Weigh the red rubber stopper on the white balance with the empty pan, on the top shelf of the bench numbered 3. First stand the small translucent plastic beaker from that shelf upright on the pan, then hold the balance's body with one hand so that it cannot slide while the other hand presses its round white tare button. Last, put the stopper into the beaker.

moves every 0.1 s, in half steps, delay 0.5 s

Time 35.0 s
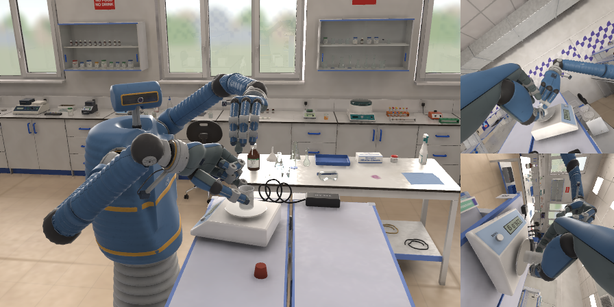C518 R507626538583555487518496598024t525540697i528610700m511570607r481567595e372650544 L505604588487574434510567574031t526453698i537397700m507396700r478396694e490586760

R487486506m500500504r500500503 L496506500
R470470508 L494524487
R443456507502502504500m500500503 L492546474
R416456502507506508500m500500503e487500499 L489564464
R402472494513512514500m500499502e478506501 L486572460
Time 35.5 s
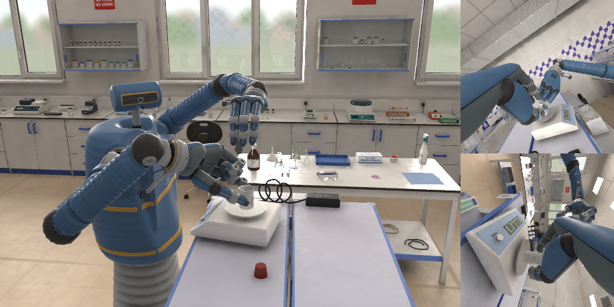C518 R507626538583555487518496598037t526532697i527618699m511571613r481565603e372650544 L505604588487574434510567574031t526453698i537397700m507396700r478396694e490586760

R397496487518518522500m500499502 L487576458498498499500
R398514481522522526500 L489574459
R401522480524522527500 L491570463
R406524478522520526500 L491562467
R411526479521520528500 L491556472
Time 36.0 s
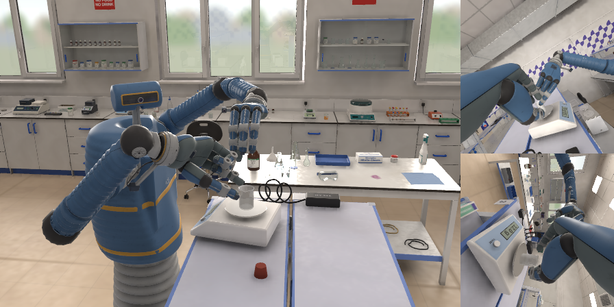C518 R498620538582556486520494598037t527532698i527619699m511571617r481565606e371651544 L504611583487574435510567574031t526453698i537397700m507396700r478396694e491590756

R427532479518518524500e485506503 L492548474
R449544480515516522500e481510505 L491542479
R478550483510510515500e484510504 L491534483
R503546488506506510500 L494528487
R513534494 L495518493
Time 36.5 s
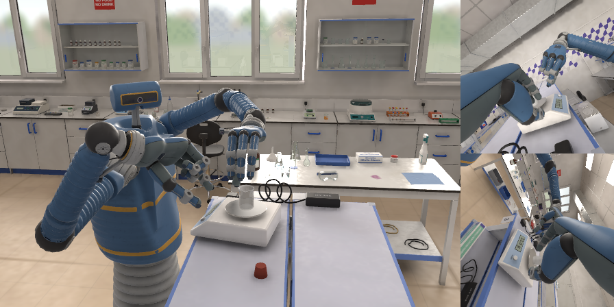C518 R475624533569571485537484591037t527532698i527619699m511570619r481565606e365658546 L502629573487574434510567574031t526453698i537397700m507396700r478396694e493601747

L498508499
hold
hold
L494496506
hold
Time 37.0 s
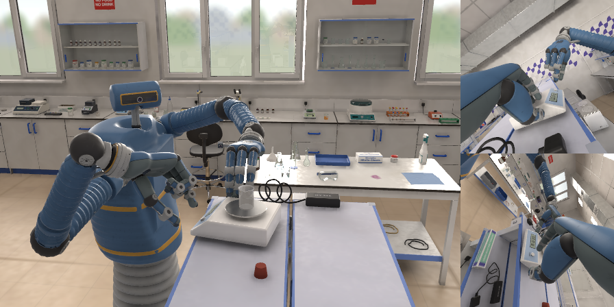C518 R465635528557581487549480585037t527532698i527619699m511570619r481565606e361662547 L501639567487574434510567574031t526453698i537397700m507396700r478396694e494609741

Lt500494500i500506500m500505500r500505500
R499498502
Lt500494500i500506500m500506500r500505500
Lt500495500i500506500m500500499r500505500
Lt500496500i500506500r500505500
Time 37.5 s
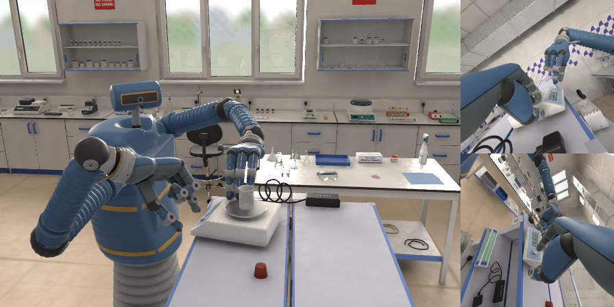C518 R466637528556582486550480584037t527532698i527619699m511570619r481565606e360662547 L501640566488574434510567573031t526453698i537397700m507396700r478396694e494610741

Lt500499500i500502500r500505500
Lt500498499i500503499m500503500r500504500
Lt500496498i500504498m500504500
R500502504 Lr500501500
R505510503 Lt500496499i500504499r500502499
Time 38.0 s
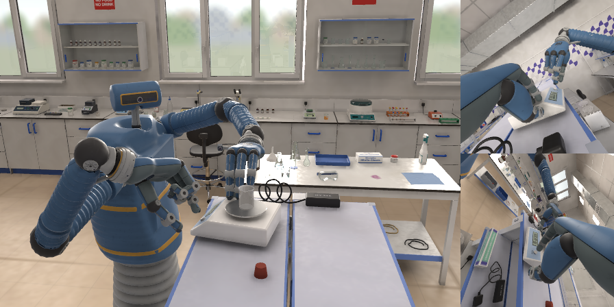C518 R466637527556582486550480584037t527532698i527619699m511570619r481565606e360662547 L501640566488574434510567573020t527447698i537403700m507399700r478402694e493610741

R511518502 Lm500503499
R512518500 Li500503499
R510514499
R507510500
R504508500 Lr500499500
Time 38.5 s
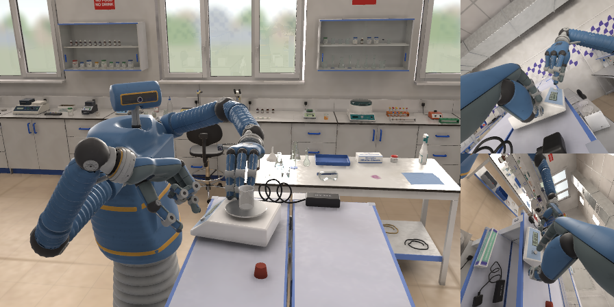C518 R466638527556582486550480584037t527532698i527619699m511570619r481565606e360662547 L501640566488574434510567573015t527444697i537406700m507401700r478407694e494610741

R504506500
R504506500i499500501 Lr500500501
R504506500
R498492503 Lr500501500
R484468507 Lr500502499
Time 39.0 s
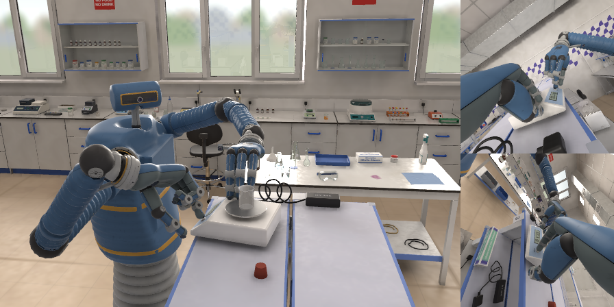C518 R469642527556582487549480585036t527532698i527618699m511570619r481565606e360663547 L501640566488574434510567573014t527443697i537406699m507401700r478408693e494610741

R480438507496506502500
R483412502496510502500 L495502504r500501500
R509416484494516506500
R545446461495524509500
R579478444494530510500 L497502505
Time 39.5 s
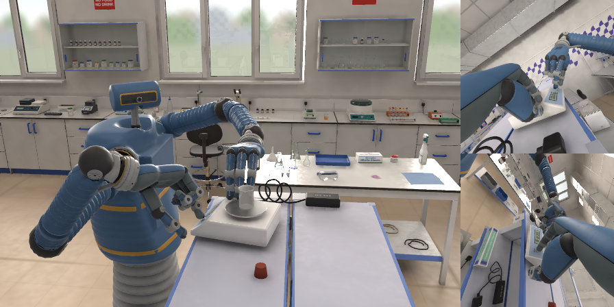C518 R469641527556582488549479585037t527532698i526619700m511570619r481565606e360663547 L501640566488574434510567573013t526443697i537407699m507401699r478408694e493610740

R594498436494532510500 Lr500502499
R595500435491532508500
R592500435489532507500 L495502504
R591498437490530506500 L495502504r500501500
R590500439490530506500
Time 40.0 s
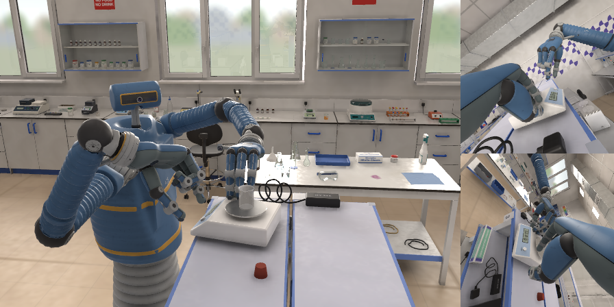C518 R471627521551584480559483579037t527532698i526619700m511570619r481565606e366653545 L501640566488574434510567573013t527443697i537407699m507402699r478408694e494610741

R587500441491530504500
R580500445491528504500
R569498452489524503500
R558498459490520501500
R539498472491514499500
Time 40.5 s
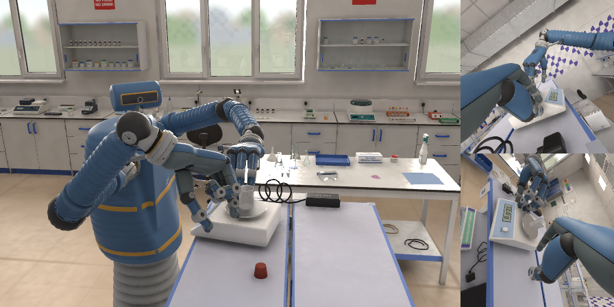C518 R493629505536587467577492563037t527532698i526619700m511570619r481565606e377639544 L501640566488574434510567573013t527443697i537407699m507402699r478408694e494609741

R519496488
R504496498495504497500
hold
hold
hold
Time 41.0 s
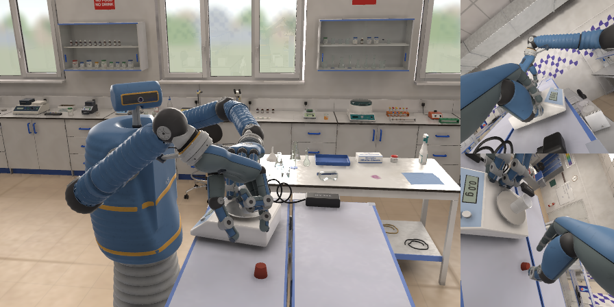C518 R510630492523588458588500548037t527532698i526619700m511570619r481565606e391626546 L501640566488574434510567573013t527443697i537407699m507402699r478408694e494609741

R504518498t500506501i501493500 Lt500499500i500501500m500501500
R510540487 Lt500499500i500500501m500501500r500501500
R512560479t500506500i501492499 Lt500502500i500498500m500498500r500498500
R513560477t500504499 L497498505t500503500i500497500m500497500r500497500
R509556480t500502500i500498500 L498482515t500505500i500495499m500495500r500495500
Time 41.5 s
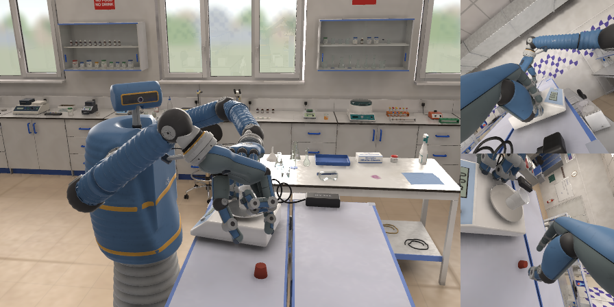C518 R511630490523586455589500546037t527532698i526619700m511570619r481565606e392625546 L501640566488574434510567573013t527443697i537407699m507402699r478408694e494609741

R507548483 L500460528t500510500i500490500m500492500r500488500
R504538489 L502430545502498501500t500510500i500490500m500494500r500487500
R503526495 L502412557503494499500m500497500
R499514502 L503400564507488500500r500496500
L504400562510484499500t500502500
